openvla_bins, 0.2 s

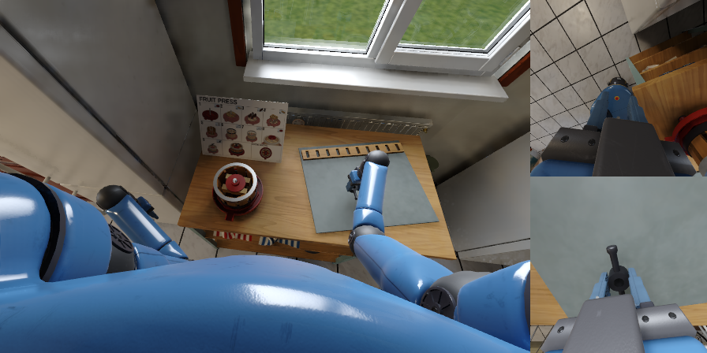R 399 50 926, 1 47 88, 100 -9 4, 35. L -451 170 801, 0 48 88, 67 -65 36, 36. Base. Camera 910, 0 -47 -88

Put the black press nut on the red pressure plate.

91 123 119 128 128 127 0 128 128 128 128 128 128 96 128 128 128
